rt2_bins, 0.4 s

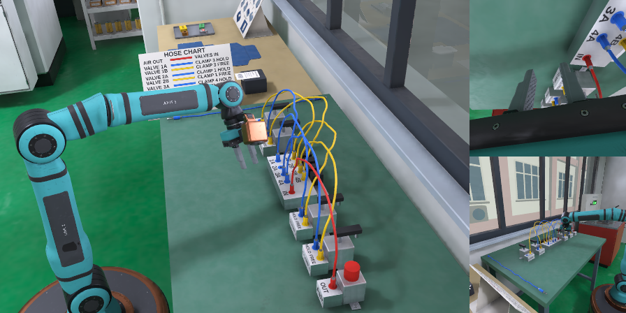R 530 355 145, 36 -25 -90, 58 82 0, 35. Base. Camera 960 -814 1001, -31 77 -55, 94 34 -7

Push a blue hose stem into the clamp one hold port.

0 128 128 128 128 128 128 175 95 185 128
